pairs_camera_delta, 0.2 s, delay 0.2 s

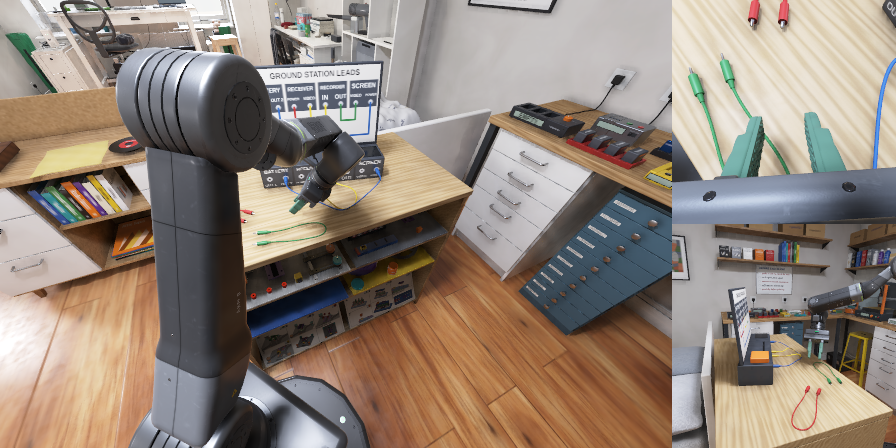R -116 -56 722, -61 47 63, 17 -70 69, 34. Base. Head -60 45. Camera 540, 0 -71 -71

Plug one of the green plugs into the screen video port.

position x=-61 y=+34 z=-28 rotation rx=-0.3 ry=-10.3 rz=-12.5 | base forward=+0 left=+0 turn_left=+0.0
